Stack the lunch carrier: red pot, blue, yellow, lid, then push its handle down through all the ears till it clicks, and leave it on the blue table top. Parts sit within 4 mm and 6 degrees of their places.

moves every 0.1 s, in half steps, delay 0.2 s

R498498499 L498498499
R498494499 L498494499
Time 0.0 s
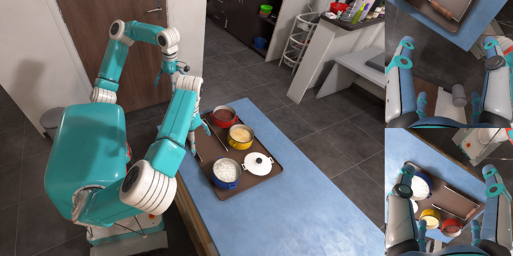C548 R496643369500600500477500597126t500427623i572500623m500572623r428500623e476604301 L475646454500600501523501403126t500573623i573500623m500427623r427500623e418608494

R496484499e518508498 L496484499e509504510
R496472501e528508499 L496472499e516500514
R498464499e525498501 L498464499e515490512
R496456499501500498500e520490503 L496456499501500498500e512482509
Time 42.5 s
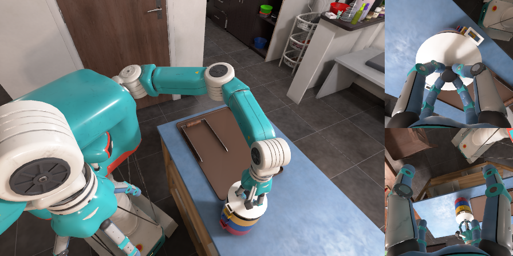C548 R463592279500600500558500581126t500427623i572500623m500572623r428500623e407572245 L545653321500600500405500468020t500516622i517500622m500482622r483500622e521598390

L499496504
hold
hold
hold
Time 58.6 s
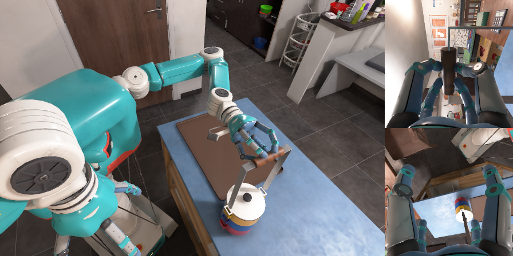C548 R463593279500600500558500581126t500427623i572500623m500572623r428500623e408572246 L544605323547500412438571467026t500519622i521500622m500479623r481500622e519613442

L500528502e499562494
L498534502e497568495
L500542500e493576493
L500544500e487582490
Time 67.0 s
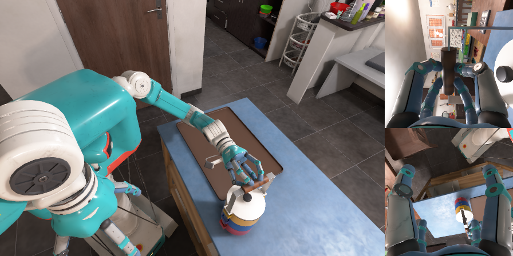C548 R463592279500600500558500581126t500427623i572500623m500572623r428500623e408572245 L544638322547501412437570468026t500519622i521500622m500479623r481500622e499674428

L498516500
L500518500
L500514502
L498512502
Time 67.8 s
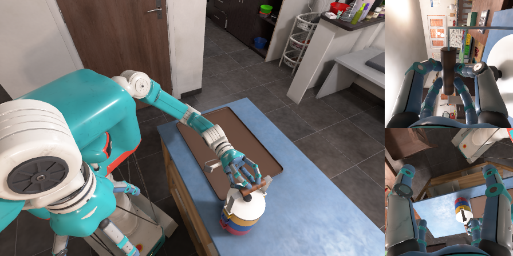C548 R462592279500600500558500581126t500427623i572500623m500572623r428500623e407572245 L544643322546499411438571466026t500518622i521500622m500479623r481500622e496676429

L502514500
L502504500
L502496500
L500490500
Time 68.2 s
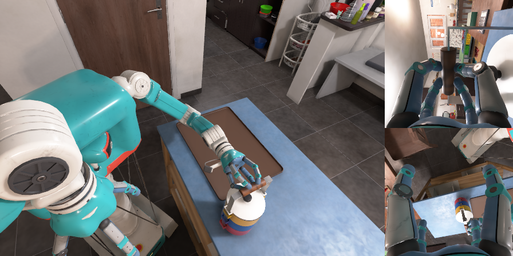C548 R462592279500600500558500581126t500427623i572500623m500572623r428500623e408572245 L544643322546500411437571467026t500518622i521500622m500479623r481500622e496676429

L500490500
L500490502
hold
L498490502
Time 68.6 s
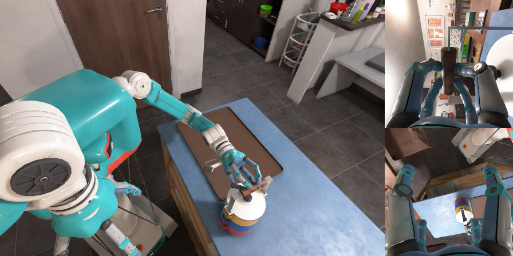C548 R463592279500600500558500581126t500427623i572500623m500572623r428500623e407572246 L544643322546501411437570468026t500519622i521500622m500479623r481500622e497675429

Lt500476485i466500476m500535476r533500476
L495494503t500491496i487500494m500514494r513500494
L495498505t500501500i501500500m500499500r499500500
Lt500502500i502500500m500498500r498500500
L497498504t500502500i503500500m500497500r498500500
L497500506t500503500i503500500m500497500r497500500
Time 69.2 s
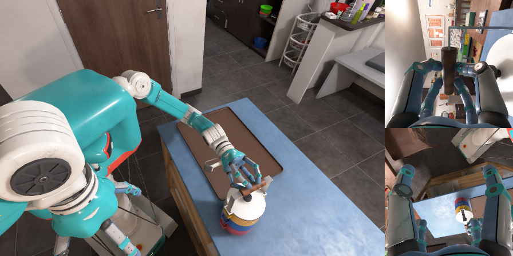C548 R463592279500600500558500581126t500427623i572500623m500572623r428500623e407572246 L544643323546501411437570468030t500521623i522500623m500477623r479500623e496676430

L495500509t500512500i513500500m500487500r487500500
L489498521t500522499i518500500m500481499r478500499
L480496535t500517500i515500500m500485500r483500500
L472488550t500509500
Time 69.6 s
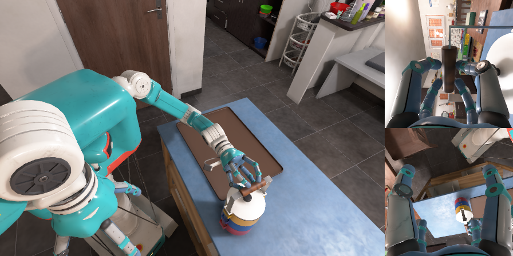C548 R463592279500600500558500581126t500427623i572500623m500572623r428500623e408572245 L543643324546501411437570467045t500529623i529500623m500471623r472500623e495676432

L468480562
L468472562
L469468558i501500500
L474470549
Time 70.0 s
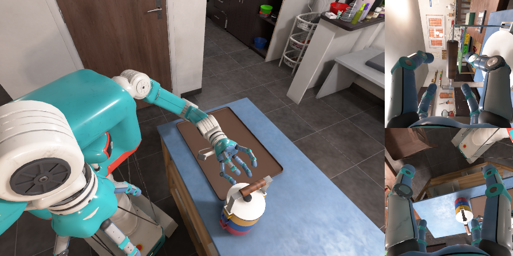C548 R463592279500600500558500581126t500427623i572500623m500572623r428500623e408572245 L537640336547501412437570468070t500542623i541500623m500459623r458500623e491674444

L480474539
L486482522
hold
hold
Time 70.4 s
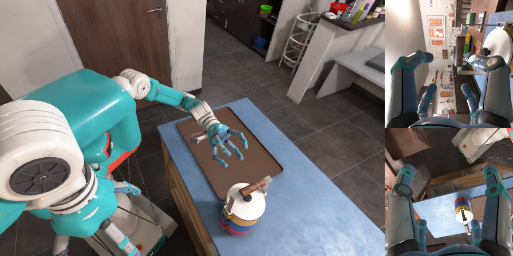C548 R463592279500600500558500581126t500427623i572500623m500572623r428500623e408572245 L532634345546501411436570468070t500542623i541500623m500459623r458500623e489670452

hold
hold
hold
hold
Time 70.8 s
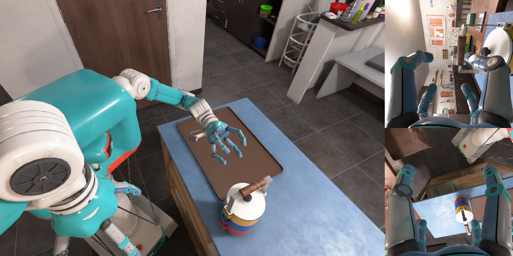C548 R463592279500600500558500581126t500427623i572500623m500572623r428500623e408572245 L532634346546501411436570468070t500542623i541500623m500459623r458500623e489670452

hold
hold
hold
hold
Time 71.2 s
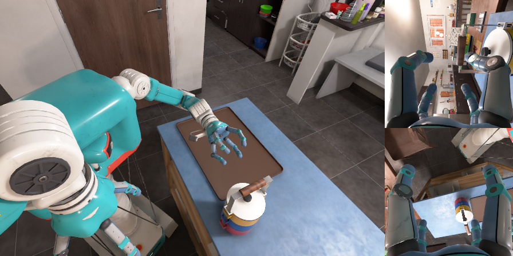C548 R463592279500600500558500581126t500427623i572500623m500572623r428500623e407572245 L532634345546501411437570468070t500542623i541500623m500459623r458500623e489670452

hold
hold
hold
hold
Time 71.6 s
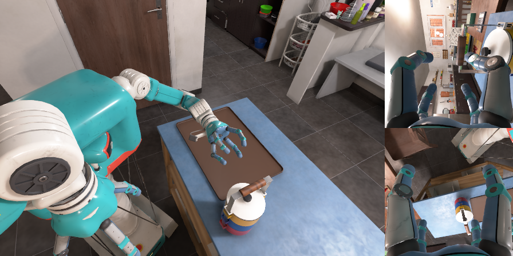C548 R463592279500600500558500581126t500427623i572500623m500572623r428500623e407572245 L532634345546501411437570468070t500542623i541500623m500459623r458500623e489670452

done
